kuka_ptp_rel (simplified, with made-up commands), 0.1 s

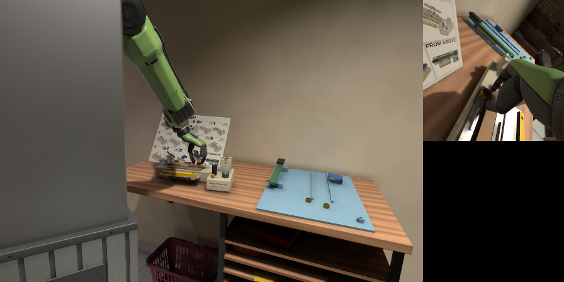R joints 15 37 61 -99 114, 358 -566 903, -5 -3 -100, -66 -75 6, 13, tips 14 27 124, 15 66 126, 6 44 75, -10 40 66. Torso joints 871. Base. Camera -659 10 1235, 83 -53 -20, -53 -85 4

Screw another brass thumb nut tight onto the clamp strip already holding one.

PTP_REL {A1 1.18, A2 0.10, A3 -1.81, A4 1.06, A5 -3.97}
